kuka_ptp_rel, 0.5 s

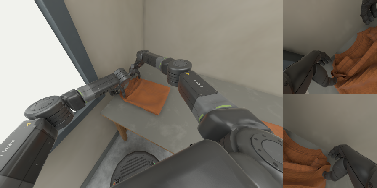R joints 84 19 -95 31 100 -52 -24, 690 -231 41, -11 -15 -98, 84 52 -17, 56, tips 15 11 124, 21 82 125, 4 82 125, -12 83 122, -28 85 109. L joints 77 -3 -88 64 48 -90 100, 541 -60 41, -15 -9 -98, -84 -52 17, 57, tips 15 -11 125, 21 -82 125, 4 -83 126, -13 -83 122, -28 -85 109. Torso joints 286. Base. Head -22 48. Camera 89 -31 572, 58 -25 -77, -37 -93 2

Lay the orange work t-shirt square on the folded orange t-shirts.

R: PTP_REL {A1 -2.35, A2 -2.34, A3 2.26, A4 -5.66, A5 1.50, A6 0.11, A7 -4.63}
R: GRIP(56.4)
L: PTP_REL {A1 -1.71, A2 -0.47, A3 -0.68, A4 -1.53, A5 -1.29, A6 1.70, A7 0.06}
